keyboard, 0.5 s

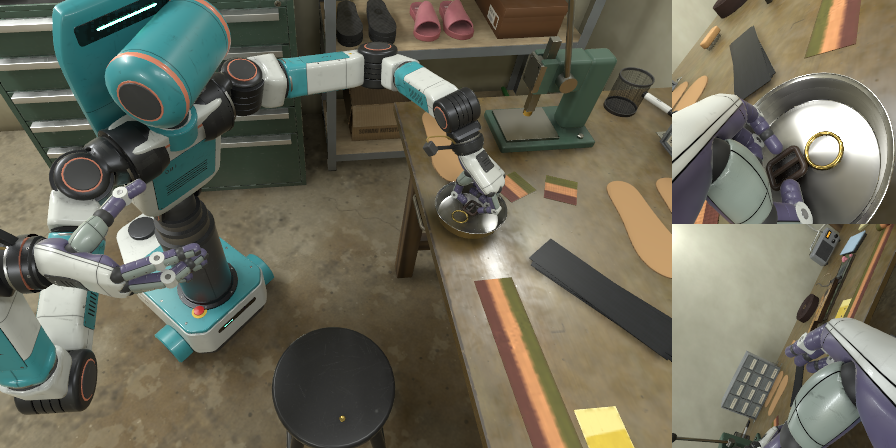R -198 413 342, 71 -9 70, 70 19 -69, 93, tips 15 -10 122, 21 103 119, 4 105 123, -13 105 119, -28 101 98. L 294 764 666, -4 100 -5, -72 0 70, 11, tips 17 -25 104, 19 -68 104, 7 -33 77, -8 -30 70, -18 -30 62. Camera 1536, 0 77 63, 100 0 0

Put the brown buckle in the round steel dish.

L> a1 r5 w1 z6 thumb -1 3 0 index -1 -2 0
